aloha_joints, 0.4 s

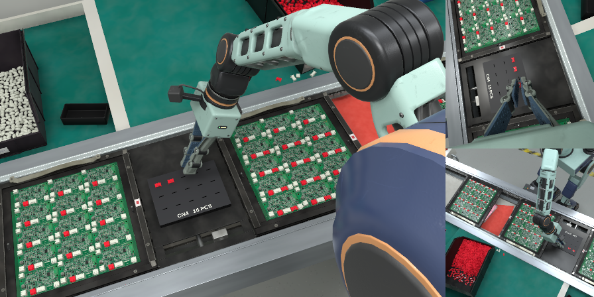R joints -30 45 2 86 32 47 83, 475 408 80, -13 40 -91, 96 30 -1, 8. Torso joints 277. Base. Camera -141 300 898, 62 4 -78, -1 -100 -6
[-0.526, 0.790, 0.035, 1.502, 0.558, 0.824, 1.442, 0.06, 0.277, 0.000, 0.000, 0.000]

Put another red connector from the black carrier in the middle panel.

[-0.363, 0.809, 0.048, 1.472, 0.578, 0.902, 1.293, 0.04, 0.277, 0.000, 0.000, 0.000]
